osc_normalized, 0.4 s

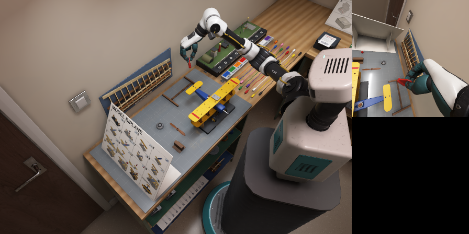R 479 -437 1199, -3 11 -99, 93 36 1, 0, tips 15 39 124, 24 54 125, 7 53 125, -10 43 56, -22 42 51. Base. Camera 284 495 2071, 17 -54 -82, -97 -24 -4

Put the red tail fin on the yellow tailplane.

[-0.029, -0.004, -0.178, -0.025, -0.043, 0.232, 1.00, 0.000, 0.000, 0.000, 0.000, 0.000, 0.000, 0.000, 0.000, 0.000, 0.000, 0.000, 0.000, 0.000, 0.000, 0.000, 0.000, 0.000, 0.000]
